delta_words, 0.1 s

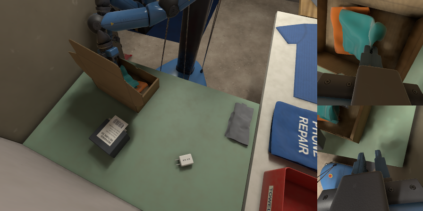R -284 569 698, -4 87 -50, -100 0 8, 22. L -229 617 522, 16 91 -37, -82 34 47, 3. Base. Camera 702, -2 88 47, 100 2 0

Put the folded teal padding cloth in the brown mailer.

R right 0 L left 2 down 2 away 1 tipaway 1 tipleft 1 close 3 B500500500
